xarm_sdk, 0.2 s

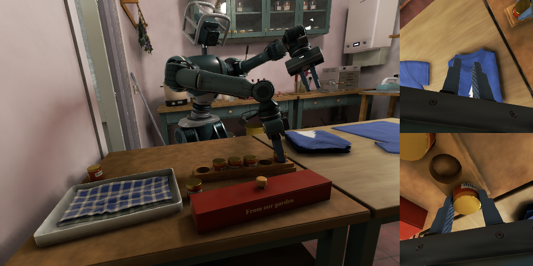R 618 -238 868, 20 14 -97, -62 79 -1, 39. L 631 -48 1066, 43 -19 -88, -88 -30 -36, 18. Base. Camera 888 -768 1105, -76 60 -26, 64 77 -8
right.set_servo_cartesian([618.5, -238.3, 868.4, -179.5, 14.2, -141.8])
right.set_gripper_position(302)
left.set_servo_cartesian([631.4, -48.3, 1065.9, -157.6, -17.1, -78.4])
left.set_gripper_position(142)
base.move(0.0, 0.0, 0.0)

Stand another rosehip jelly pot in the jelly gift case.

right.set_servo_cartesian([618.5, -238.2, 862.4, -179.5, 14.1, -141.8])
right.set_gripper_position(441)
left.set_servo_cartesian([631.3, -48.3, 1065.9, -157.6, -17.1, -78.4])
base.move(-0.1, -0.2, 0.0)
